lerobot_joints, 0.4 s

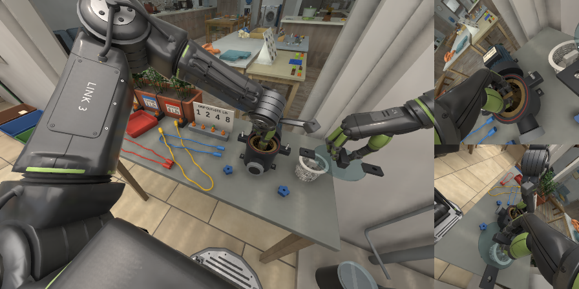R joints 96 51 -75 97 120 -81 -40, 442 -163 194, 0 -1 -100, 0 100 -1, 13, tips 14 31 124, 23 58 125, 6 59 125, -10 43 56, -22 42 51. L joints 124 17 -123 108 76 -59 95, 495 29 112, 0 0 -100, -100 2 0, 7, tips 15 -36 124, 24 -58 125, 6 -58 125, -10 -40 62, -21 -40 55. Torso joints 312. Base. Head 24 46. Camera 96 32 481, 63 28 -72, 41 -91 0
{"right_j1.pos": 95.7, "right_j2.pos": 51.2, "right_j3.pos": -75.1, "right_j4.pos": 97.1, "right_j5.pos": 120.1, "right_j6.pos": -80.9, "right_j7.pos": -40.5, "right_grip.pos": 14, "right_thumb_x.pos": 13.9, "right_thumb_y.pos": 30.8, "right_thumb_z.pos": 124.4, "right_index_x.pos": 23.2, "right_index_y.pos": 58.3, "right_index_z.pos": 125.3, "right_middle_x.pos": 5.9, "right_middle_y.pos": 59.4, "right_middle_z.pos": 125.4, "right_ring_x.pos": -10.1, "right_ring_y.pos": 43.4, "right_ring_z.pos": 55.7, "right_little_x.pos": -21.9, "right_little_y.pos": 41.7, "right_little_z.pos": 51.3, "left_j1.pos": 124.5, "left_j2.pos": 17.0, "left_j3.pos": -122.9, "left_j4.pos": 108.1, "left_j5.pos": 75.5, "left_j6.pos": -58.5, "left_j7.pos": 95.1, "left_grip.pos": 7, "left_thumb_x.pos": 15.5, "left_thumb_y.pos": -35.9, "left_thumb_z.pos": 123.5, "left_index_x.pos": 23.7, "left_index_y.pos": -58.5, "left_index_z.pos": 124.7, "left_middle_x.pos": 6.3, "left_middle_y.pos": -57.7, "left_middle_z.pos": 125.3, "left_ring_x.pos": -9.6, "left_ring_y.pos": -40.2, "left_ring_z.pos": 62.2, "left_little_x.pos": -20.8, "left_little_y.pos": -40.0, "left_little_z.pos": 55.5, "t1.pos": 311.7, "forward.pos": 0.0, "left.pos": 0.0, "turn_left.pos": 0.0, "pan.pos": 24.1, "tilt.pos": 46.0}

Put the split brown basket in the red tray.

{"right_j1.pos": 95.7, "right_j2.pos": 51.2, "right_j3.pos": -75.1, "right_j4.pos": 97.2, "right_j5.pos": 120.1, "right_j6.pos": -80.9, "right_j7.pos": -40.5, "right_grip.pos": 0, "right_thumb_x.pos": 15.8, "right_thumb_y.pos": 48.3, "right_thumb_z.pos": 119.2, "right_index_x.pos": 21.6, "right_index_y.pos": 48.6, "right_index_z.pos": 121.7, "right_middle_x.pos": 5.8, "right_middle_y.pos": 52.1, "right_middle_z.pos": 122.2, "right_ring_x.pos": -10.3, "right_ring_y.pos": 43.7, "right_ring_z.pos": 55.4, "right_little_x.pos": -21.2, "right_little_y.pos": 40.8, "right_little_z.pos": 52.1, "left_j1.pos": 130.4, "left_j2.pos": 18.5, "left_j3.pos": -119.5, "left_j4.pos": 105.6, "left_j5.pos": 85.1, "left_j6.pos": -61.2, "left_j7.pos": 86.8, "left_grip.pos": 0, "left_thumb_x.pos": 16.4, "left_thumb_y.pos": -49.7, "left_thumb_z.pos": 118.6, "left_index_x.pos": 22.7, "left_index_y.pos": -52.3, "left_index_z.pos": 122.6, "left_middle_x.pos": 6.1, "left_middle_y.pos": -49.8, "left_middle_z.pos": 121.2, "left_ring_x.pos": -9.5, "left_ring_y.pos": -40.6, "left_ring_z.pos": 57.8, "left_little_x.pos": -21.0, "left_little_y.pos": -40.6, "left_little_z.pos": 52.5, "t1.pos": 312.3, "forward.pos": 0.0, "left.pos": 0.0, "turn_left.pos": 0.0, "pan.pos": 24.0, "tilt.pos": 46.0}
